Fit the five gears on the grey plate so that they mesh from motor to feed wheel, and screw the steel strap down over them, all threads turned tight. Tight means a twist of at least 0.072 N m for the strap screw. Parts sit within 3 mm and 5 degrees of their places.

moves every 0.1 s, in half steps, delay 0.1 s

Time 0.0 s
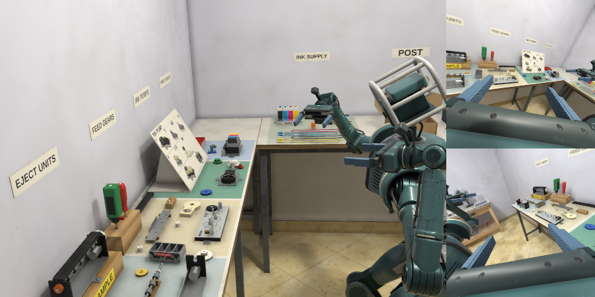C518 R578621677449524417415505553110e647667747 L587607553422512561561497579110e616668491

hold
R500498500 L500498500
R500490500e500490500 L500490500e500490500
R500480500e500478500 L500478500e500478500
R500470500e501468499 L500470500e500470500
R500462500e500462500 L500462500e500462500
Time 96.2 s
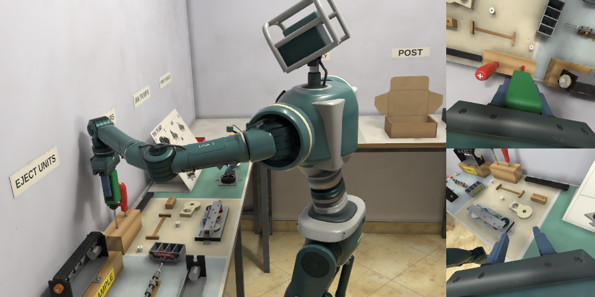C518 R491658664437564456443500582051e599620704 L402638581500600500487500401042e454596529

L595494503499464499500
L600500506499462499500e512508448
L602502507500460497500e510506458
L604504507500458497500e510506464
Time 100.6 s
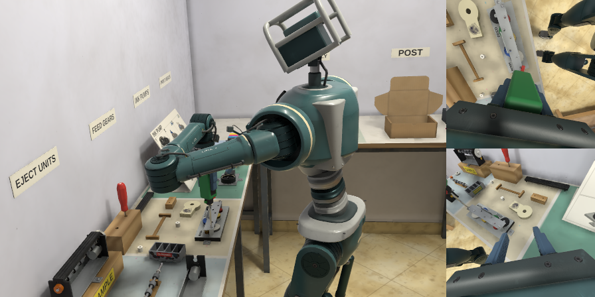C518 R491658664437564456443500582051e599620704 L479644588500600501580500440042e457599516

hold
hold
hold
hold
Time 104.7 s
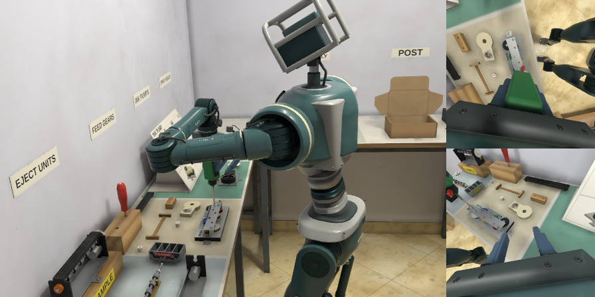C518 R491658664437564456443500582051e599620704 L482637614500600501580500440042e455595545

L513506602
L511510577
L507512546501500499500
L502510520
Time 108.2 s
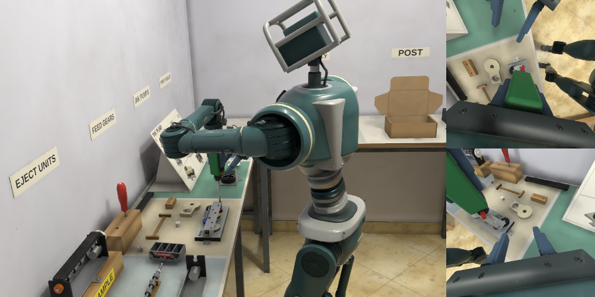C518 R491658664437564456443500582051e599620704 L485644637501600500580500440042e461595567

hold
L500510500
hold
hold
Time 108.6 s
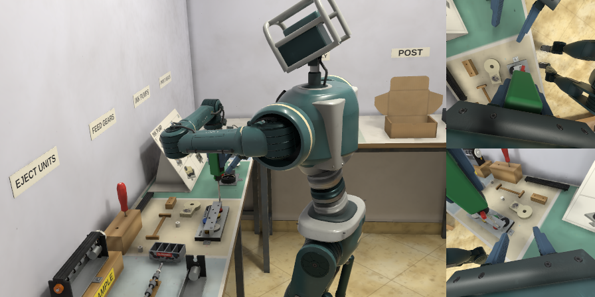C518 R491658664437564456443500582051e599620704 L485644637501600500580500440042e461595567

L499510499
hold
hold
L500510500
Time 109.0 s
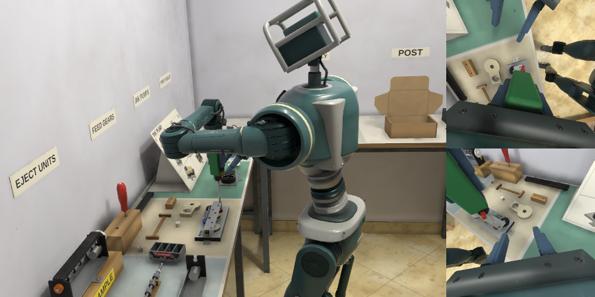C518 R491658664437564456443500582051e599620704 L485644637501600500580500440042e461595567

hold
hold
hold
L499510499
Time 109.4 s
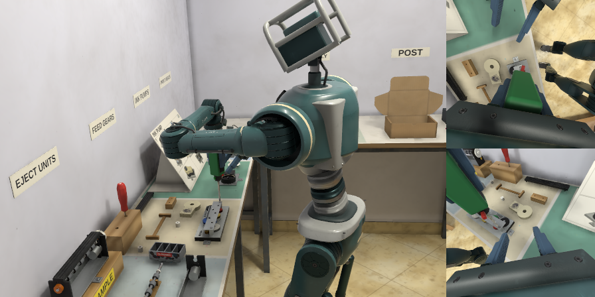C518 R491658664437564456443500582051e599620704 L485644637501600500580500440042e461595567

hold
hold
L500510500
hold
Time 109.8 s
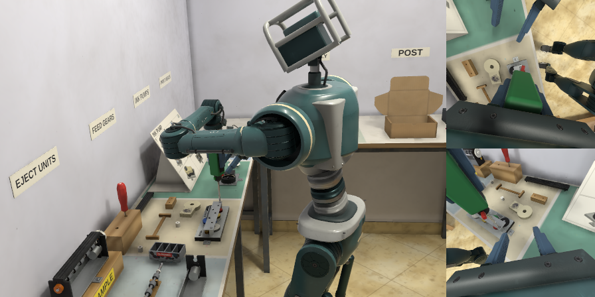C518 R491658664437564456443500582051e599620704 L485644637501600500580500440042e461596567

hold
hold
L499510499
hold
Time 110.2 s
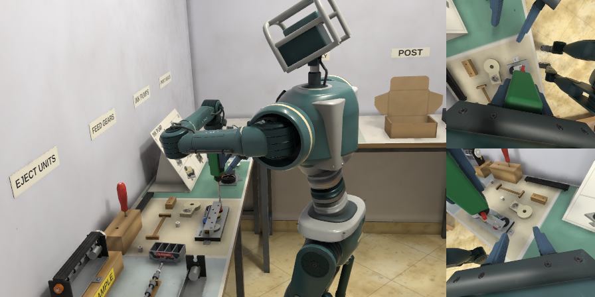C518 R491658664437564456443500582051e599620704 L485644637501600500580500440042e461596567

hold
hold
hold
hold
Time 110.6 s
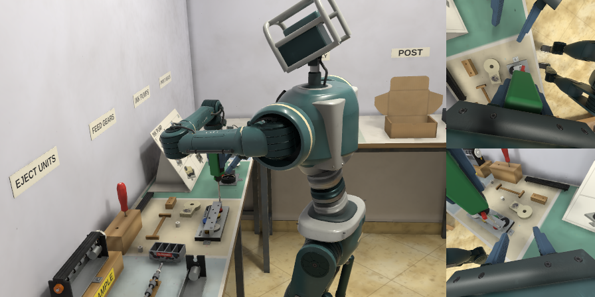C518 R491658664437564456443500582051e599620704 L485644637501600500580500440042e461596567

hold
hold
hold
hold
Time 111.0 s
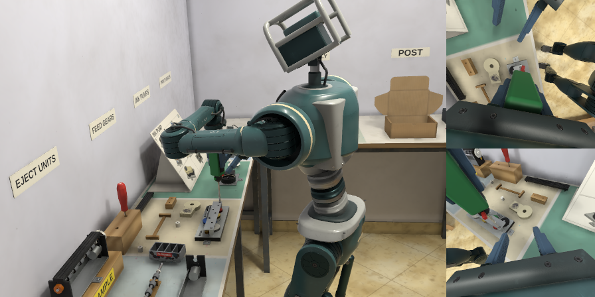C518 R491658664437564456443500582051e599620704 L485644637501600500581500441042e461596567

hold
L499498499
L499486499
L499470499
L495454494500506500500
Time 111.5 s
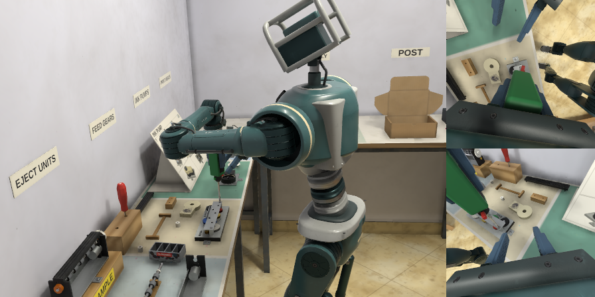C518 R491659664437564456443500582051e599620704 L485644637501600500581499441042e461596566

L470446479500516500500
L441438459500526503500
L413438444500532506500
L413474438500532503500
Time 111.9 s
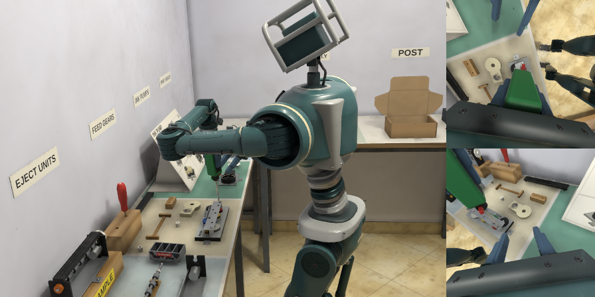C518 R491658664437564456443500582051e599619705 L479639634502600501575499434042e458593561

L410496444500532500500
L410494444500532500500
L415492443500530500500
L413492441500532500500
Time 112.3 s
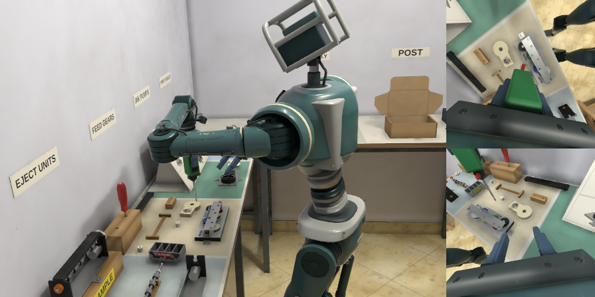C518 R491659664437564456443500582051e599620704 L460636621501600500558499418042e455591547

L413492441501532501500
L412492442501532501500
L412492442501532501500
L415492443500532500500
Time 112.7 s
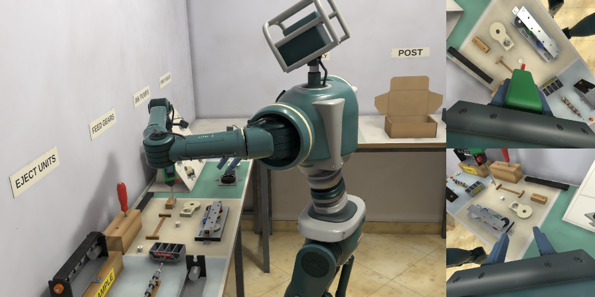C518 R491658664437564456443500582051e599620704 L442635608501600500537500407042e454590535

L415492443500532500500
L413494444501530501500
L413494444501532501500
L413492444501532501500
